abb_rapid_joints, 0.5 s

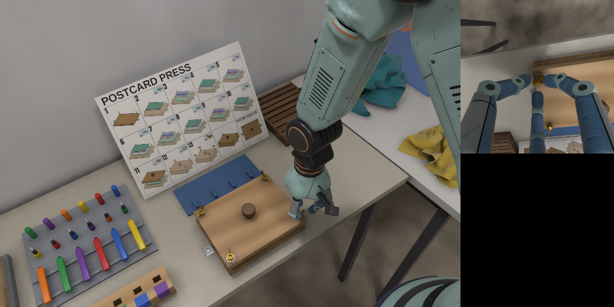R joints -8 31 133 -3 13 -47, 344 49 871, -1 0 -100, 54 84 -1, 21, tips 0 -19 147, 16 10 146, -15 9 146. Torso joints 319. Base. Camera 0 334 1559, 63 -22 -75, -42 -90 -8
MoveAbsJ [-8.0,30.8,132.6,-2.7,13.0,-46.8], vmax, fine, tool0;
g_MoveTo 20.8;
Set_thumb [0.0,-18.6,146.9];
Set_index [15.9,9.5,146.3];
Set_middle [-15.4,9.4,146.4];
Set_torso [318.7];
Set_base [0.0,0.0,0.0];

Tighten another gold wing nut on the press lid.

MoveAbsJ [-8.3,34.1,132.5,-5.1,9.4,-33.7], vmax, fine, tool0;
g_MoveTo 20.9;
Set_index [16.0,9.5,146.2];
Set_middle [-15.7,9.6,146.5];
Set_base [0.1,0.0,0.0];
